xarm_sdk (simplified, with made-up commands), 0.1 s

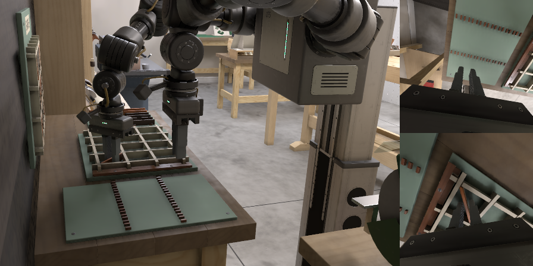R 573 8 21, 0 0 -100, 78 -62 0, 14. L 435 272 136, 0 0 -100, 12 -99 0, 15. Camera 574 1086 437, -21 -93 -30, -98 21 4
right.set_servo_cartesian([573.0, 7.5, 20.7, -179.9, -0.1, 51.7])
right.set_gripper_position(108)
left.set_servo_cartesian([435.1, 272.4, 135.5, 179.9, 0.0, 7.1])
left.set_gripper_position(116)

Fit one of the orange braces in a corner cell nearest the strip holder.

right.set_servo_cartesian([573.1, 7.6, 20.2, -179.9, -0.2, 51.7])
right.set_gripper_position(151)
left.set_servo_cartesian([435.3, 272.8, 135.4, 179.9, 0.0, 7.1])
